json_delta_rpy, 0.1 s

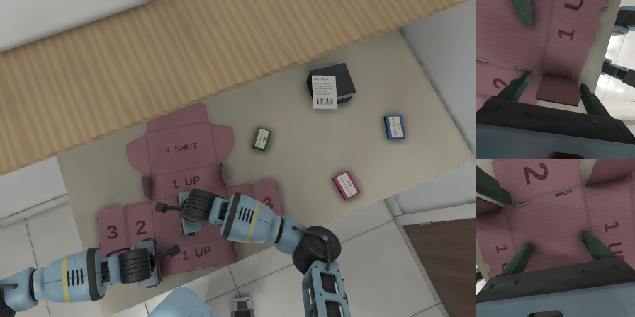R 472 12 18, 1 34 -94, 100 0 1, 96. L 357 106 31, 0 0 -100, -100 1 0, 96. Base. Camera 365 -133 1069, 24 -5 -97, -18 -98 1

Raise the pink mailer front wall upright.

{"right": {"position": {"x": -0.2, "y": -0.8, "z": -0.5}}, "left": {"position": {"x": 3.8, "y": 0.8, "z": 1.6}}}
